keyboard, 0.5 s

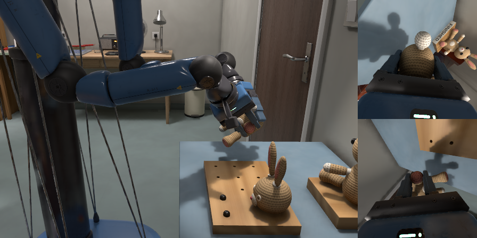R 188 287 723, 58 73 37, -79 61 3, 31. L 211 312 806, 28 70 -66, 53 -68 -50, 79. Base. Camera 1188, 0 34 94, 100 0 0

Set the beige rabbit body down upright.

R> a5 r6 s2 z12 L> x10
